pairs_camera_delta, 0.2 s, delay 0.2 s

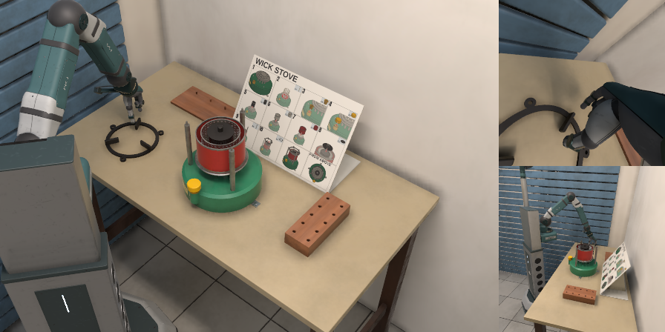R -388 -180 2135, 6 82 57, 17 -57 80, 41, tips 15 8 125, 15 85 125, 6 44 74. Base. Camera 1427, 0 -71 -70

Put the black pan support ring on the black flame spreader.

position x=-1 y=+9 z=+9 rotation rx=+0.0 ry=+0.1 rz=+0.0 grip=-1 thumb thumb_x=+0 thumb_y=+0 thumb_z=+0 index index_x=+0 index_y=+0 index_z=+0 middle middle_x=+0 middle_y=-1 middle_z=-1 | base forward=+0 left=+0 turn_left=+0.0
